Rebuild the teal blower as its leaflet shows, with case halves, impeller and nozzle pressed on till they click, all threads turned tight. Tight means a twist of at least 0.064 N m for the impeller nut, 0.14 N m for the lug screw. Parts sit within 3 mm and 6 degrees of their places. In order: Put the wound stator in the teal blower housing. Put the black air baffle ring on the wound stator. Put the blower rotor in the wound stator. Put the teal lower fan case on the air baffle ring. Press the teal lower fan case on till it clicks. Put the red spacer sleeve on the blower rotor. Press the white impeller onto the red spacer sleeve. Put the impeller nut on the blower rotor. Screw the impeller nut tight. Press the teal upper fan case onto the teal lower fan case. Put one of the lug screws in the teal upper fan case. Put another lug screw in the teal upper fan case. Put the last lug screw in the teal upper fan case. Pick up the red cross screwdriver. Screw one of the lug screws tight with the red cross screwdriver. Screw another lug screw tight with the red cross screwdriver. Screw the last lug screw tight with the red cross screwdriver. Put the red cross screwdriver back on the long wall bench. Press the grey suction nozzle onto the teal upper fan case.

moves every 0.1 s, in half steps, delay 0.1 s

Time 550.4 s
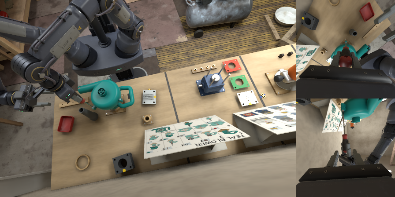C568 R379638309600507500500501600045e313588365 L408639308500600500427500569032e450580369

L496504494500596498500
L494504494500614498500e540490510
L494504494500610500500
L496504494500602500500
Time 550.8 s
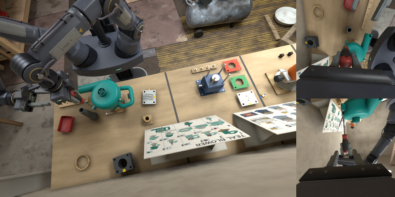C568 R379638309600507500500501600045e313587365 L408639308500600500483500599032e452581366

L496504494500586500500
L496504496498552500500
L496504496498520500500
L496504494498510498506
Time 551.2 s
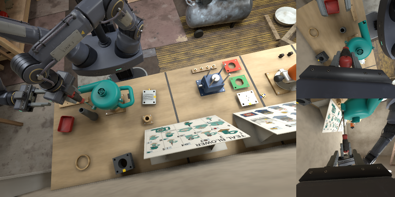C568 R379638309600507500500501600045e313587365 L408639308499600500530500596032e455582364

hold
hold
hold
hold
L498504494498492500490
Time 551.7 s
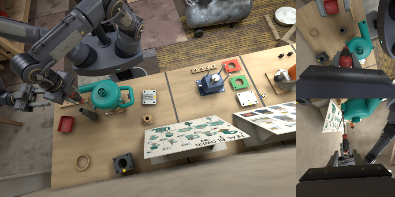C568 R379638309600507500500501600045e313588365 L407639308500600500531500595032e455582364

L498500494498480500500
L498484494498484500500
L498464494500492500500
L498444498500492500500
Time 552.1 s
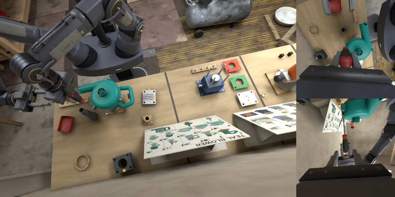C568 R379638309600507500500501600045e313588365 L408638308500600500521500598032e454582365

L502434506500488498500
L514438530500486498500
L526450558500484500500
L536472578500482500500
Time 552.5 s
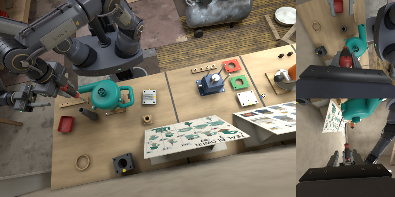C568 R379638309600507500500501600045e313587365 L409625311500600500513500599032e454580368

L540490586500482500500
L540500588502482500500
L538504584502482500500
L536508582502482500500
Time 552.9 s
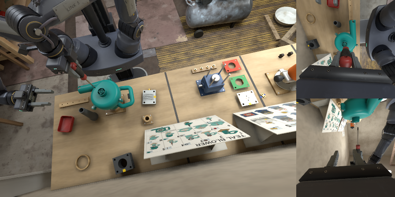C568 R380637309600507500500501600045e313587365 L418621330500600499500501600032e466572385

L536516580502484500500
L528534560502486500500
L514550534502488498500
L504550512500490498500
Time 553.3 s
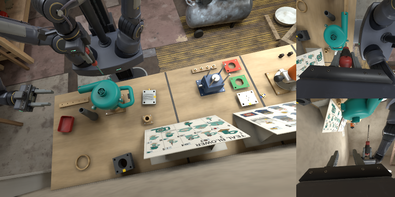C568 R380638309600507500500501600045e313588365 L426625347499600499488501599032e476570400

L500538502500492500500
L498520500
L498506498
hold
